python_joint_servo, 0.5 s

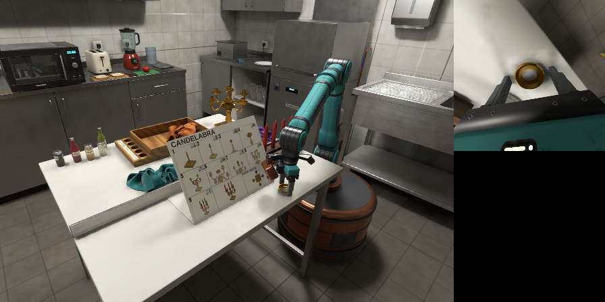R joints -94 14 99 0 68 47, 13 712 14, 0 0 -100, -73 68 0, 78. Base. Camera -337 1586 663, 53 -70 -47, -79 -61 2
arm.servo_j([-1.637, 0.241, 1.720, 0.004, 1.178, 0.813])
arm.gripper.move(0.078)
base.move(0.000, 0.000, 0.000)

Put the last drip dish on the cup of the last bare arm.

arm.servo_j([-1.638, 0.238, 1.714, 0.000, 1.185, 0.816])
arm.gripper.move(0.047)
